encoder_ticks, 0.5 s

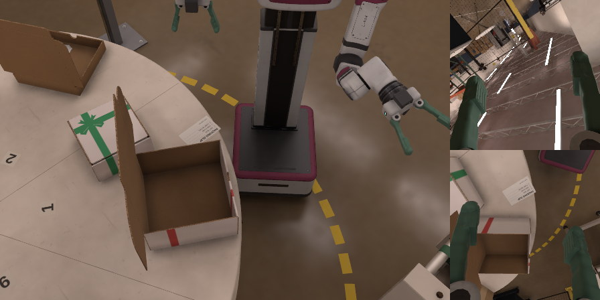R joints 18 113 131 -61 88 -138, 245 -292 401, 0 0 -100, 0 100 0, 100. L joints 26 -7 105 -53 -58 15, 567 291 377, 84 53 -10, -47 82 32, 100. Torso joints 798. Camera 1183 -149 1272, -53 -4 -85, -6 100 -1
2250,3334,3539,1353,3050,481,100,2341,1963,3247,1440,1391,2221,100,798

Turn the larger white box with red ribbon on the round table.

2249,3336,3539,1353,3048,480,100,2235,2044,3144,1228,1869,1822,100,798
